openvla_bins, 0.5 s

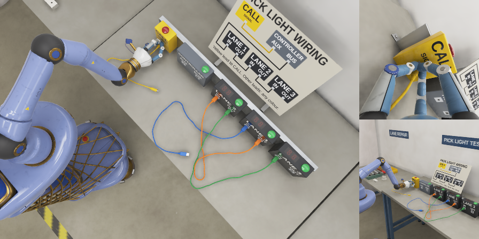R -90 -349 1165, 67 -68 31, 69 41 -59, 0, tips 0 -9 144, 3 0 140, -1 9 142. Base. Camera 1143, -1 -17 -98

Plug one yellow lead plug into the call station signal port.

128 128 128 128 128 128 0 128 117 136 140 135 139 116 134 139 128 128 128
